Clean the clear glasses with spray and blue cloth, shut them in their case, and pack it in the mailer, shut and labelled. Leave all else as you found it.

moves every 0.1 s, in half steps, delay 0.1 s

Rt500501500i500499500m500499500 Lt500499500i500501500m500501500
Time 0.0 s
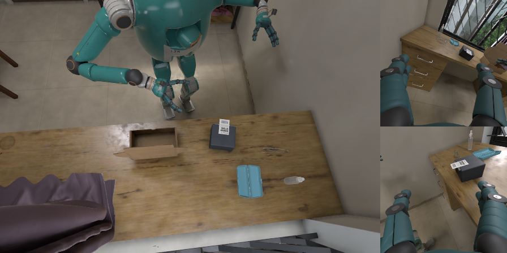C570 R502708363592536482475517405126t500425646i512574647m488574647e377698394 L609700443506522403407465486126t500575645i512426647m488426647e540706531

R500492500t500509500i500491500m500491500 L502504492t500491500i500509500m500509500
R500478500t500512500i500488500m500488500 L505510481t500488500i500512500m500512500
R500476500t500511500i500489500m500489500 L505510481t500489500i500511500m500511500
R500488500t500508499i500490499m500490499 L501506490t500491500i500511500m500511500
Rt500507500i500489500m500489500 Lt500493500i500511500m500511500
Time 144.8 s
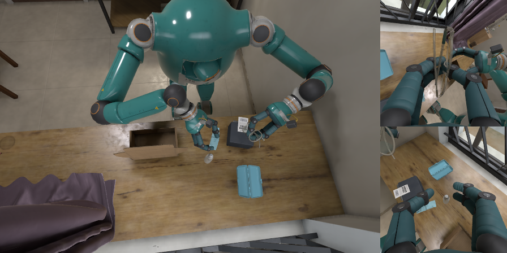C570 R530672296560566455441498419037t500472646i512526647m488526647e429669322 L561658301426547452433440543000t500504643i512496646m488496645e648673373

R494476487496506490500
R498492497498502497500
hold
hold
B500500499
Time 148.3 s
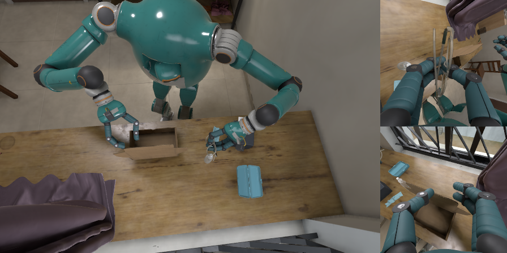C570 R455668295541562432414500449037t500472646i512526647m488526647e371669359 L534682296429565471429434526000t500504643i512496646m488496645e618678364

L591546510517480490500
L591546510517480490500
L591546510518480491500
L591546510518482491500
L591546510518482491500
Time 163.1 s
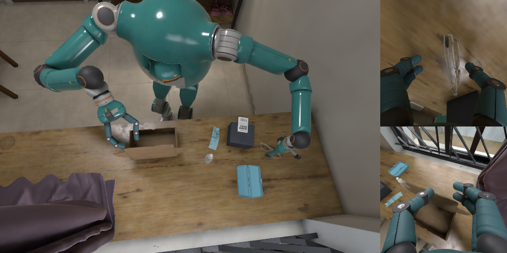C570 R455668295540562432414500449037t500472646i512526647m488526647e371669358 L620739307503600507425507434080t500549646i512451647m488452647e623669377

L480478491495482496500t500496500i500505500m500505500
L478488483498488497500t500501500i500505500m500505500
L475496475t500495500
L477500474t500498500i500505500m500505500
L478500476t500493500i500505500m500505500
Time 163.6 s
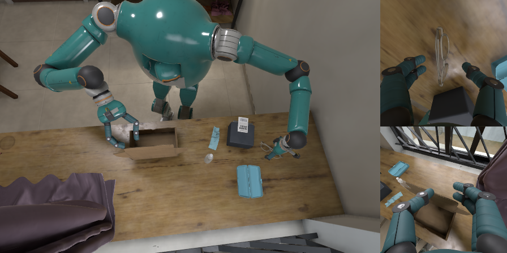C570 R455668295540562432414500449037t500472646i512526647m488526647e371669358 L614735303505600505433507426069t500545646i512458647m488458647e622669372

L481500481t500496500i500505500m500505500
L486500485t500496500i500505500m500505500
L490500487t500495500i500505500m500505500
L490500487i500505500m500505500
L488500488t500495500i500505500m500505500
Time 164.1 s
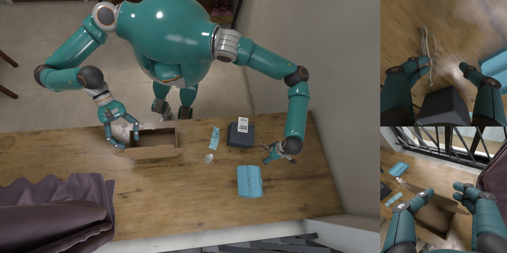C570 R455668295540562432414500449037t500472646i512526647m488526647e371669358 L610735298505600505433507426056t500538646i512465647m488465647e621670367

L489498490t500494500i500505500m500505500
L493496493i500505500m500505500
L496490493t500491500i500508500m500508500
L498480497503500498500t500498499i500501499m500502499
L501470502506500494500t500493498i500505499m500505499
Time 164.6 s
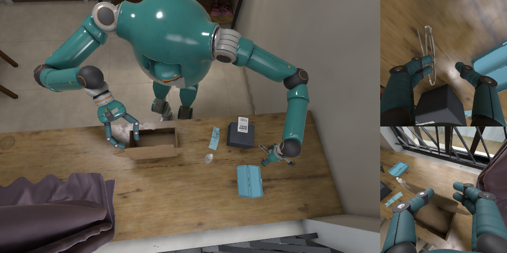C570 R455668295540562432414500449037t500472646i512526647m488526647e371669358 L608733295505600506433508426040t500529646i512473647m488473647e620669365

L502466503506500494500t500494500i500505500m500505500
L502470503507500496500t500495500i500504500m500504500
L502482503t500496501i500504501m500504501
Lt500498500i500501500m500502500
Lt500493498i500505499m500506499
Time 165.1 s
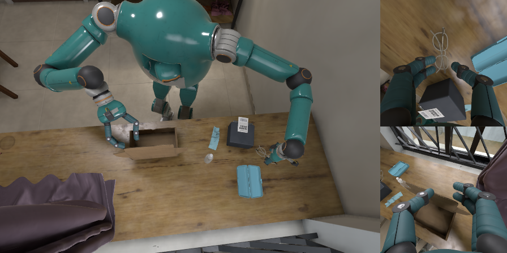C570 R455668295540562432414500449037t500472646i512526647m488526647e371669358 L609726296509599510434514426028t500523646i512478647m488478647e620665363

Lt500498499i500502499m500502499
L500504500500498500500t500499500i500503500m500502500
L505522501501492497500t500499500i500501500m500501500e499502498
L514540503501488497500t500495499i500504499m500504499
L514546503502490499500t500499500i500501500m500501500
